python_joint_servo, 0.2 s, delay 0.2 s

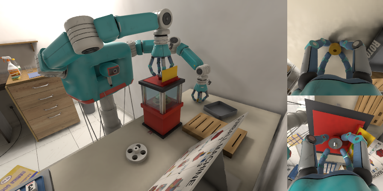R joints 111 21 -76 68 -70 96 -64, 456 23 302, -1 -1 -100, 70 -71 0, 46, tips 0 -30 123, 29 0 123, 0 29 123, -29 0 123. L joints 83 54 -109 67 -69 59 45, 548 382 16, -1 0 -100, 92 40 0, 36, tips 0 25 123, 25 0 122, 0 -25 123, -24 0 122. Torso joints 491. Base. Camera 760 -479 484, -57 69 -45, 79 61 -7
right.servo_j([1.930, 0.373, -1.325, 1.183, -1.224, 1.670, -1.122])
right.gripper.move(0.046)
right.move_thumb(0.000, -0.030, 0.123)
right.move_index(0.029, 0.000, 0.123)
right.move_middle(0.000, 0.029, 0.123)
right.move_ring(-0.029, 0.000, 0.123)
left.servo_j([1.449, 0.950, -1.898, 1.164, -1.206, 1.028, 0.790])
left.gripper.move(0.036)
left.move_thumb(0.000, 0.025, 0.123)
left.move_index(0.025, 0.000, 0.122)
left.move_middle(0.000, -0.025, 0.123)
left.move_ring(-0.024, 0.000, 0.122)
torso.move(0.491)
base.move(0.000, 0.000, 0.000)

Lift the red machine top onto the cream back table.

right.servo_j([1.902, 0.373, -1.338, 1.215, -1.243, 1.637, -1.106])
right.move_thumb(0.000, -0.030, 0.124)
right.move_index(0.030, 0.000, 0.124)
right.move_middle(0.000, 0.030, 0.124)
right.move_ring(-0.030, 0.000, 0.124)
left.servo_j([1.486, 0.978, -1.894, 1.200, -1.205, 1.057, 0.802])
left.gripper.move(0.044)
left.move_thumb(0.000, 0.028, 0.123)
left.move_index(0.028, 0.000, 0.123)
left.move_middle(0.000, -0.029, 0.123)
left.move_ring(-0.028, 0.000, 0.123)
